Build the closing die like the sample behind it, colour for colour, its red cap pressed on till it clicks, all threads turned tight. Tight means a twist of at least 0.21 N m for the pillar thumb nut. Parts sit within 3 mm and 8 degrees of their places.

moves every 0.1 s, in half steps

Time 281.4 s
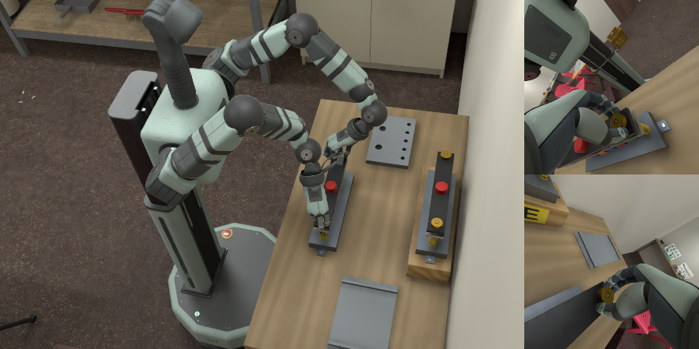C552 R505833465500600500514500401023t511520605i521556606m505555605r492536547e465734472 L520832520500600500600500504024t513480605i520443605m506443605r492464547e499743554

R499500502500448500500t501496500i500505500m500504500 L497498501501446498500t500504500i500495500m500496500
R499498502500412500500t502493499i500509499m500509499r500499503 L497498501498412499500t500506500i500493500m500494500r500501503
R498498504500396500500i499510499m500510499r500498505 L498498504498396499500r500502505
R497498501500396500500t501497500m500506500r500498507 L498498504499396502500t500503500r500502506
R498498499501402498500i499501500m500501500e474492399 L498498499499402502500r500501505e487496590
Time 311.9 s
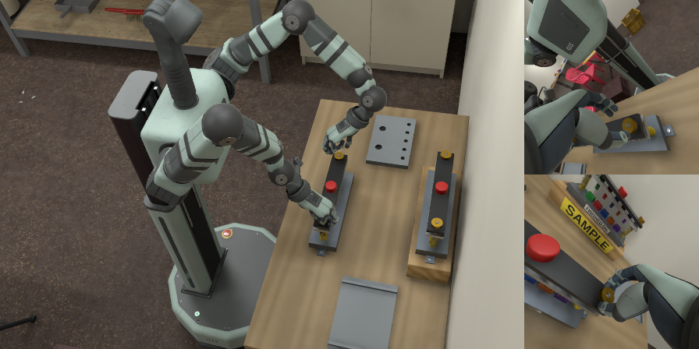C552 R504834466500600500590499456024t509524603i520555604m507564606r492534549e455725458 L519824520500600500597500523037t513486604i520436605m505436605r492466555e497738562

Rr500501499
hold
R496500495501512503500
R493500496501540503500
R491502495499552502500r500501499
R492502494499532502500
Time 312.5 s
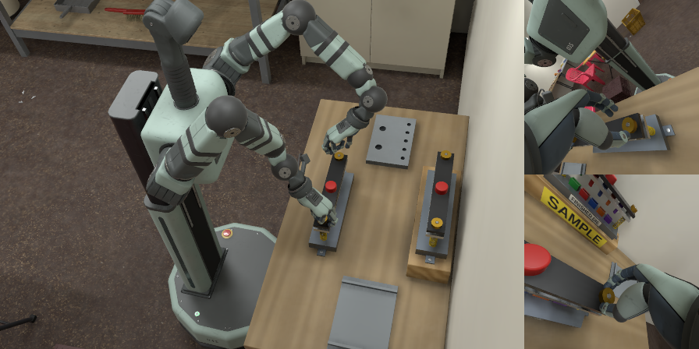C552 R505834466500600500579500438023t506524603i520554604m509566606r492535548e457726466 L520824520500600500597500523037t513486604i520436605m505436605r492466555e497738562

Rm495477492 L495498497
hold
Rt513527489i498491497m495476491
Rm496477492
hold
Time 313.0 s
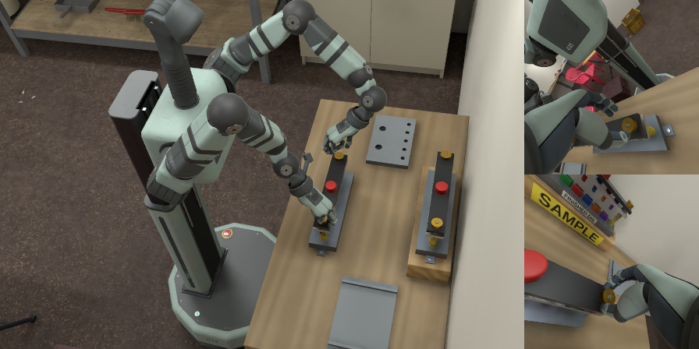C552 R505834466501600500577499436023t505524603i520553604m508566606r492536547e457726466 L520824520500600500597500523037t513486604i520436605m505436605r492466555e497738561

hold
R488500492501506503500t514528489
hold
hold
Rt509517495i499495499m497485496 Lt500503500i500496500m500497500
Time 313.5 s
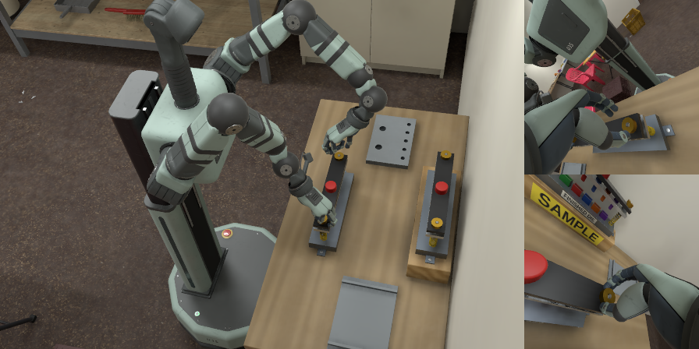C552 R505834466501600500576500435023t507524603i520554604m508566606r492536547e457726466 L520824520500600500597500523037t513486604i520436605m505436605r492466555e497738561

R489502490t501503500i500499500m499497500 Lt500504500i500495500m500495500
Rt499499500i500500499m500501500
Ri500500499
Rt499499499i499500499
R495502497499502502500m500501500
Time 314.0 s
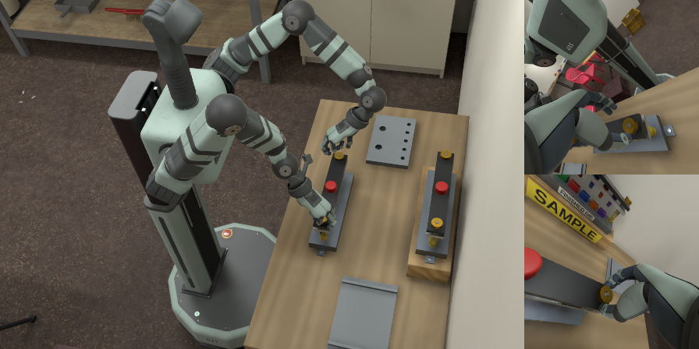C552 R504833465500600500575500434027t506523603i520557604m509568606r492536547e457726466 L519824520500600500597500522045t513489604i520432605m505431605r492466555e497738561

R496502500t499496500i499502500m500504500
Rt502490501i500508501m499507500r500499503
Rt504488501i500513501m498510499r500499504
Rt505491501m497508499r500500505
Rt504495500i500511500m497501499r500499505
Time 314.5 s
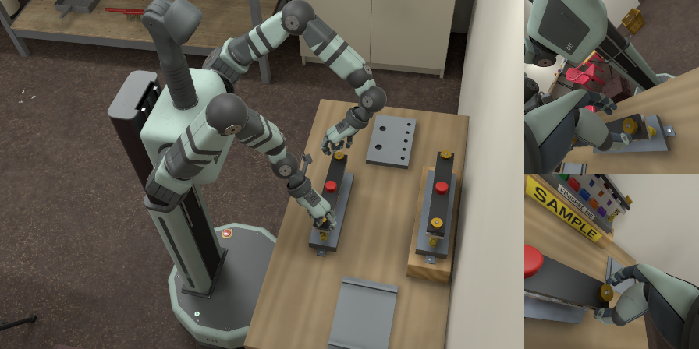C552 R503834465499600500575500434050t510511604i520569605m507577605r492535552e457726467 L519824520500600500597500523045t513489604i520432605m505431605r492466555e497738561

Rt503498500i500503500m498497500r500499504
Ri500499500m499495500
Ri500497500m500495500
Rm500496500r500500501
Rm500496500
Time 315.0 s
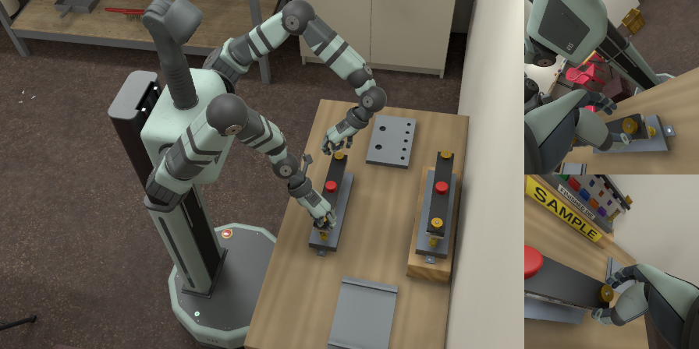C552 R504834465499600500575500434048t512510604i520569605m505571605r492534555e457726467 L519824520500600500597500523045t513489604i520432605m505431605r492466555e497738561

hold
hold
R498492499 L497492501
R498474499500496500500 L497476501500498500500
R497460489500488500500 L501466507500490500500
R496460469500478500500 L508470520500478500500
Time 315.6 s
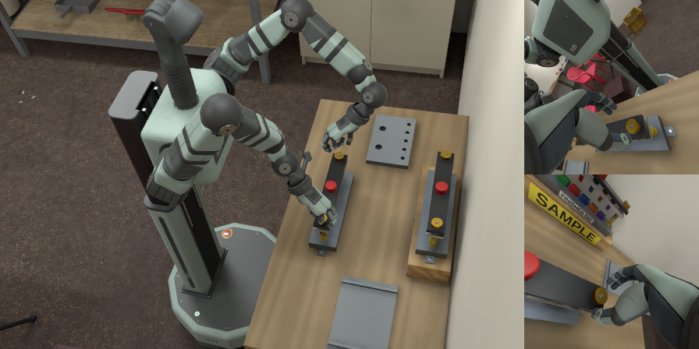C552 R504829464499600500578500437046t512510604i520569605m505569605r492534555e453723464 L520820521500600500597500526045t513489604i520432605m505431605r492466555e496737564

R497466449500470500500 L515480532500470500500
R496472437500466500500 L524488541500466500500
R497476431500464500500 L528494546500466500500
R497478431500464500500e438516385 L527496548500466500500
R496480433500464500500 L526498550500466500500
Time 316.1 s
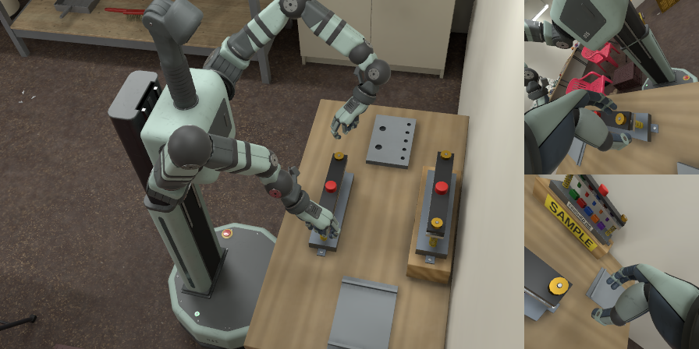C552 R504821448500600500593501464046t512510604i520569605m505569605r492534555e438722437 L527817532500600500584500554045t513489604i520432605m505431605r492466555e495736578

R495482436498464499500 L526498550500466500500
R497486449498468499500 L524500549500466500500
R498492470499476502500 L523500543501466498500
R498496486500484500500 L520500535501470498500
L512500524500478500500
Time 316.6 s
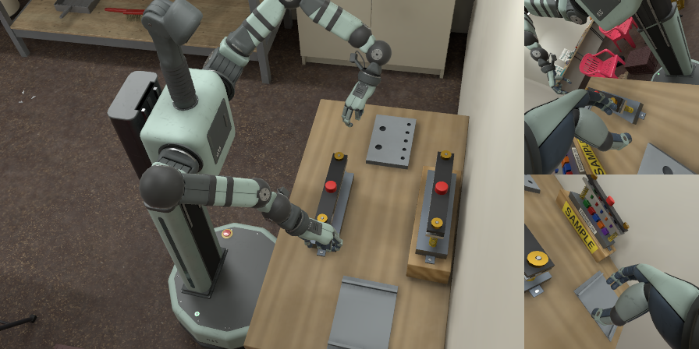C552 R504818436500600500599500490046t512510604i520569605m505569605r492534555e425728421 L533817543500600500563500578045t513489604i520432605m505431605r492466555e493737589

L503500511500488500500
hold
R498498499
L497498501500500500500
hold
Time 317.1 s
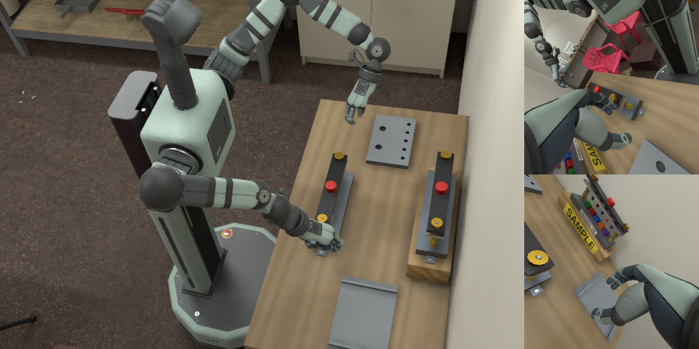C552 R504818436500600500600500490046t512510604i520569605m505569605r492534555e425728420 L534817545500600500558500581045t513489604i520432605m505431605r492466555e493737590

hold
hold
hold
hold
hold
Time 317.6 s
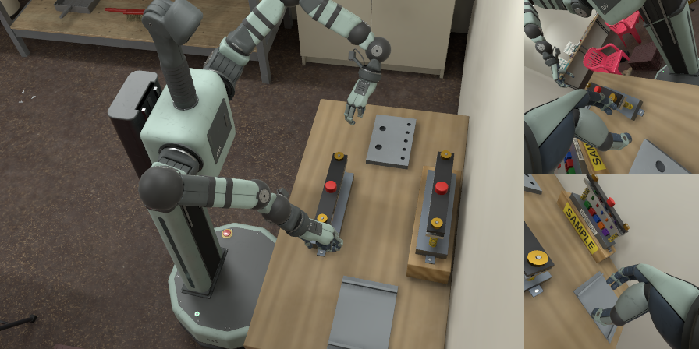C552 R504818436500600500600500490046t512510604i520569605m505569605r492534555e425728420 L534817545500600500558500581045t513489604i520432605m505431605r492466555e493737591

hold
hold
hold
hold
hold
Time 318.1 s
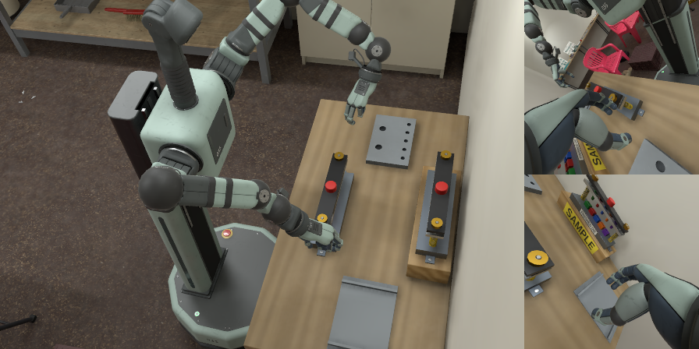C552 R504818436500600500600500490046t512510604i520569605m505569605r492534555e425728420 L534817545500600500558500581045t513489604i520432605m505431605r492466555e493737591

done
